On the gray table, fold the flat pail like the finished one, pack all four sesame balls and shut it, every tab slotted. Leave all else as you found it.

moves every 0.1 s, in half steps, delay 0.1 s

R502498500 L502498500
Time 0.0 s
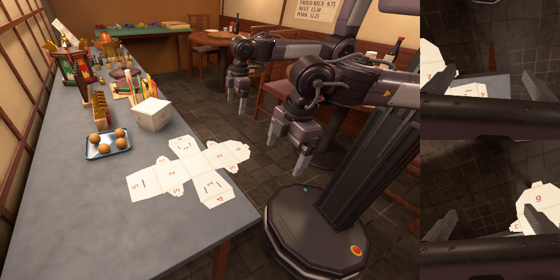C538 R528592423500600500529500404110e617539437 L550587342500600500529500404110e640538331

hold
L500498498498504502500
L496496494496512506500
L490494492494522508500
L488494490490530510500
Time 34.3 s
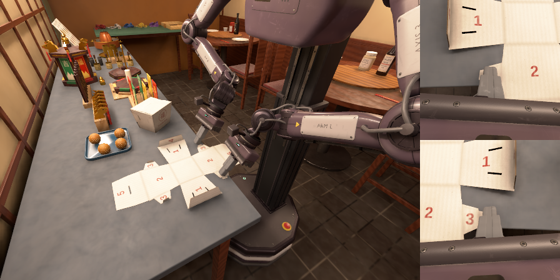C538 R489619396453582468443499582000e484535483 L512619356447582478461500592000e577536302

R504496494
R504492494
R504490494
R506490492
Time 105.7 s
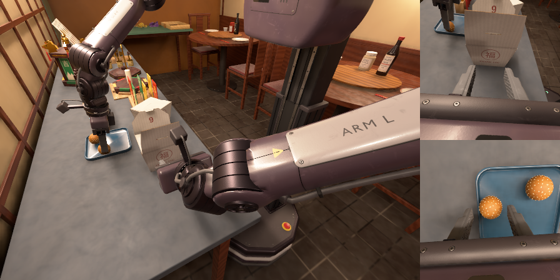C538 R407612380486599493452500588056e454499434 L477588340457547577588500548046e572508283

R500516500
R502504502
hold
R502498504500500500497
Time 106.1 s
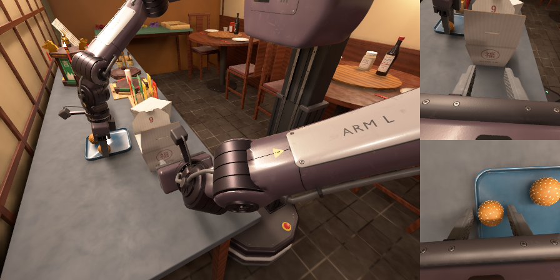C538 R406616380486599493452500588056e456503432 L478588340457547578588500548046e572508283

hold
hold
hold
hold
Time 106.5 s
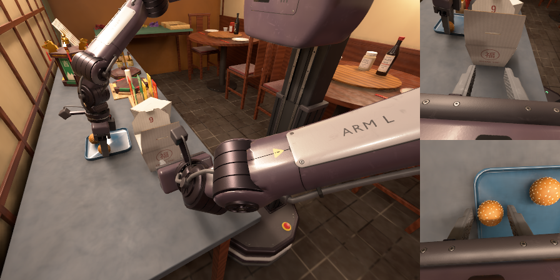C538 R406616380486599493452500588055e456503432 L478588340457547578588500548046e572508283

R502498502500500500497
hold
R502498502500500500497
hold
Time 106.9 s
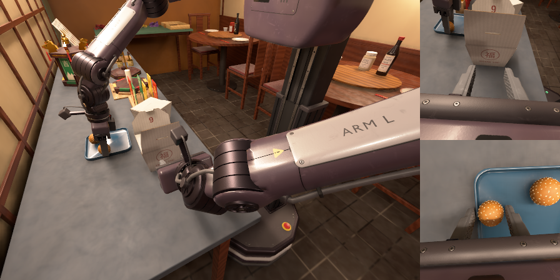C538 R406616380486599493452500588050e456503432 L478588340457547578588500548046e572508283

R502498504500500500497
hold
R502498504500500500497
hold
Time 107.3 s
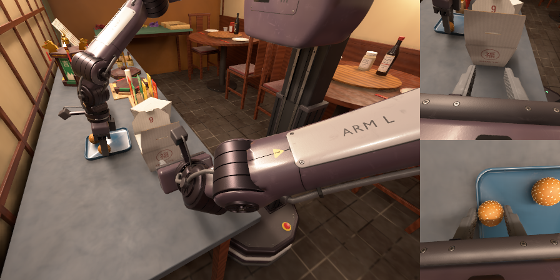C538 R406616380486599493452500588044e456503431 L478588340457547578588500548046e572508283

R502498504500500502497
R502498502500500502497
R502498502500500500500
R504498502500500500497
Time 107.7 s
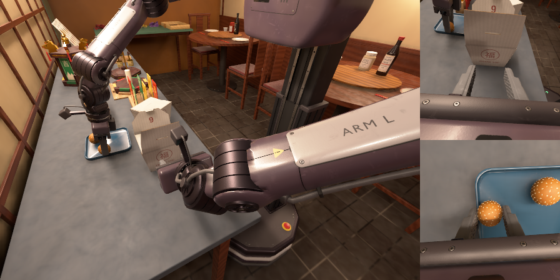C538 R406616380486599493452499588040e456503432 L478588340457547578588500548046e572508283

hold
R502498502500500500497
hold
hold
